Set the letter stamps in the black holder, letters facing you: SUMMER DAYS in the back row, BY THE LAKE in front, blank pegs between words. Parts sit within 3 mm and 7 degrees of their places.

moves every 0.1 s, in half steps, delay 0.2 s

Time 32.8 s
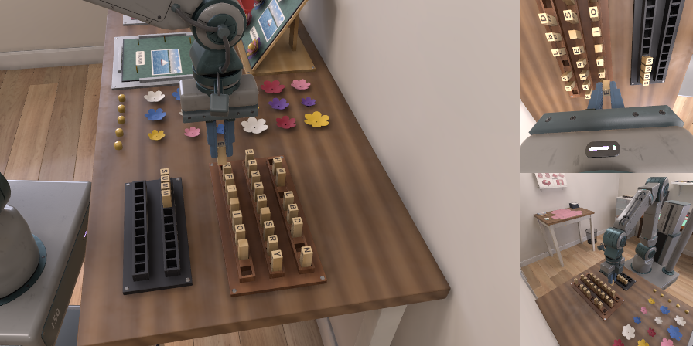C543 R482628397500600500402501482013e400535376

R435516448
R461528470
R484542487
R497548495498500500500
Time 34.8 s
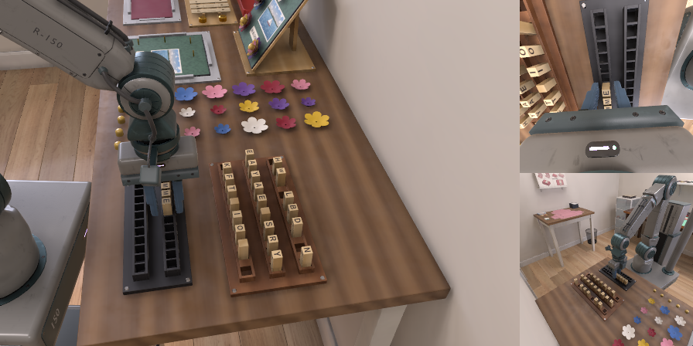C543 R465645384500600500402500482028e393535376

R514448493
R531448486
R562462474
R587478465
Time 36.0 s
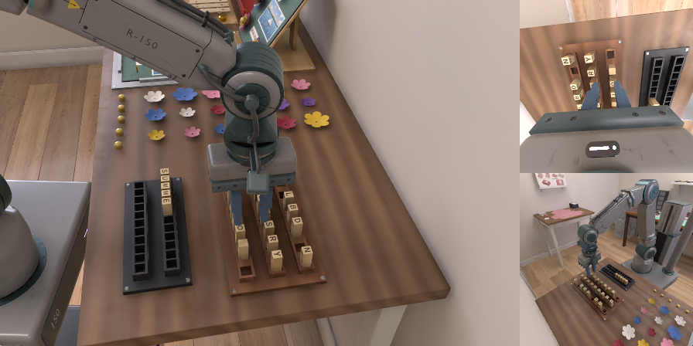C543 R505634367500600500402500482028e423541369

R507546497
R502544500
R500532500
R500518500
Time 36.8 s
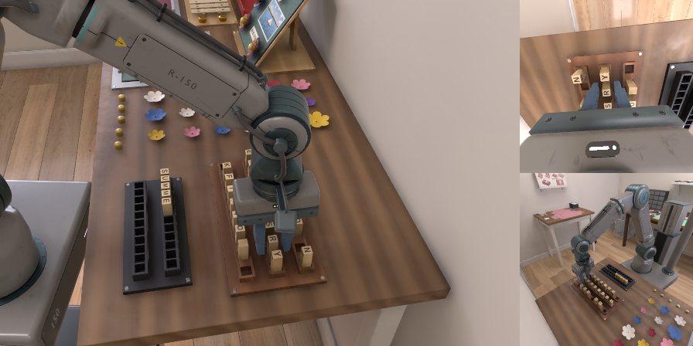C543 R508644366500600500402500482028e430543368

hold
hold
hold
R500498500
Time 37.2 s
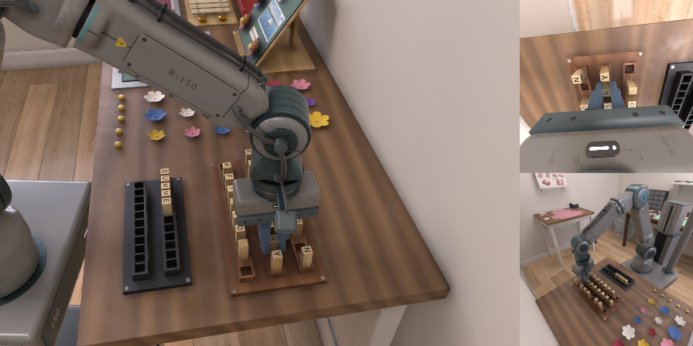C543 R508644366500600500402500482013e430543368

R500486500
R500472500
R498452502
R493438503
R476438507
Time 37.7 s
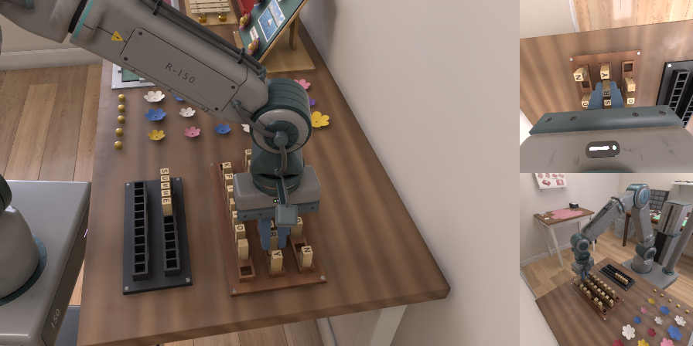C543 R508638366501600500402501482013e428542368

R459450512
R435466519
R419480526
R410490531
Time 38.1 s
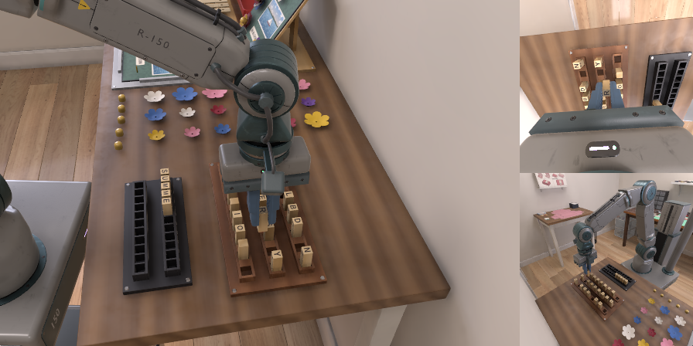C543 R500629368501600500402501482013e417539370

R410496531
R410500531
R410500531
R415504528
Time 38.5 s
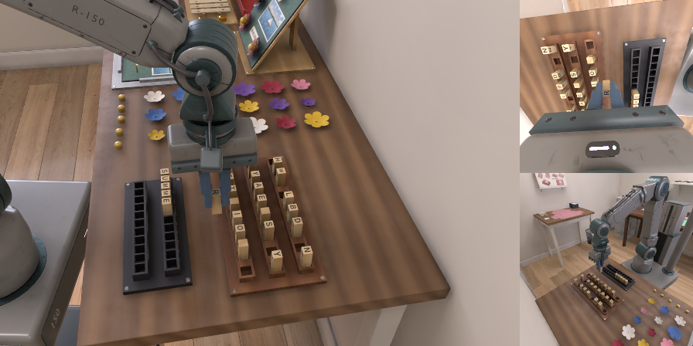C543 R482628375501600500402501482013e400535374

R426510524
R452524515
R476536509
R491544502
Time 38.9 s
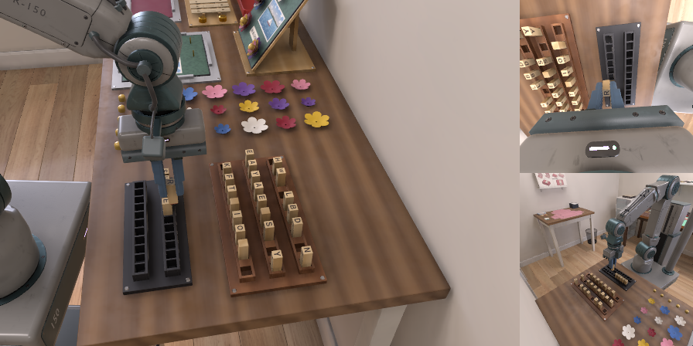C543 R467631380501600499402501482013e386535377

R498546502
R500540500
R500534500
R500526500
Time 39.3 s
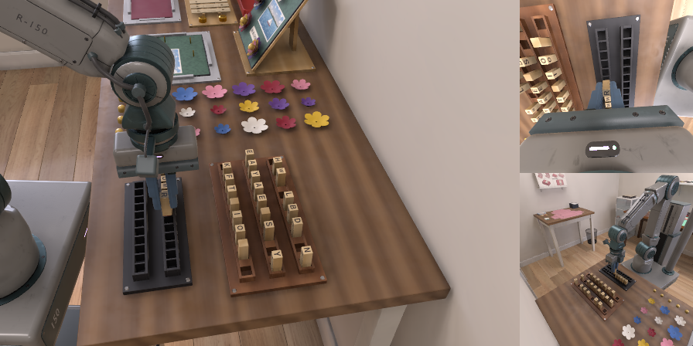C543 R466639380500600500402500482013e390535377

R500524500
R500518500
R500512500
R500508500
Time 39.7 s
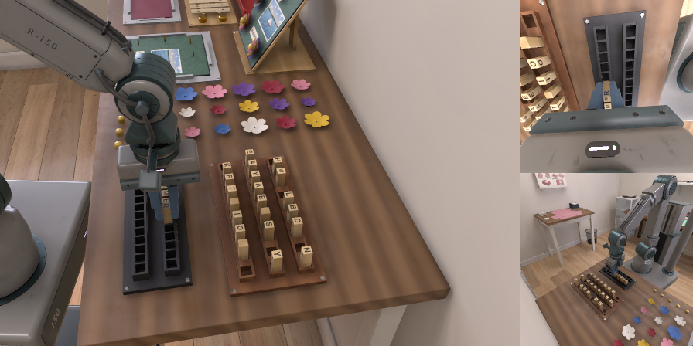C543 R466644380500600500402500482013e393535376

hold
hold
R500502500500500500515
hold
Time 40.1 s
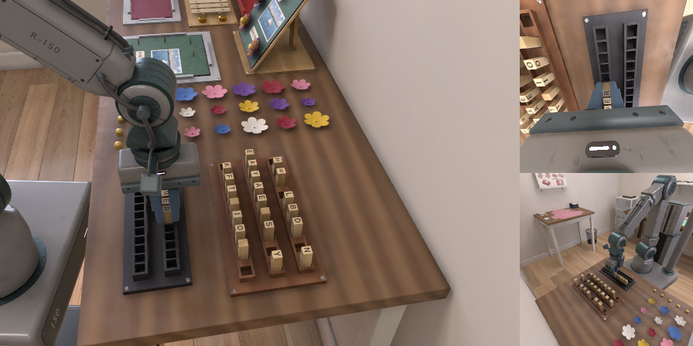C543 R466644380501600500402500482013e394535376

hold
hold
R500496500
R500478500
R502460498
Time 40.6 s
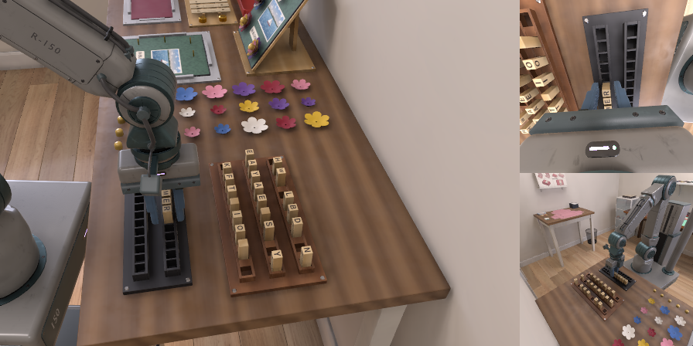C543 R466644380500600500402500482028e394535376

R513448498
R529448500
R555462501
R579478502
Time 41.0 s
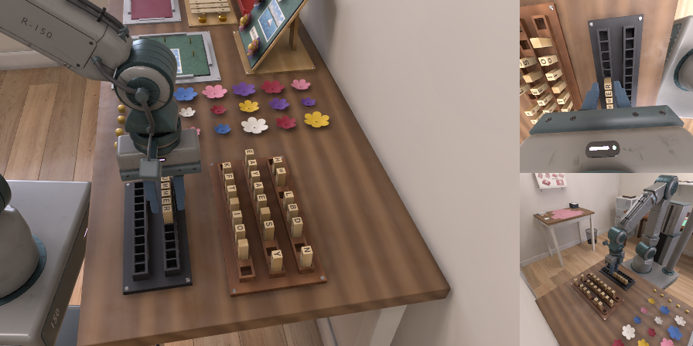C543 R469635380501600500402501482028e391535376

R592492500
R594498501
R591500502
R591502502500500500500
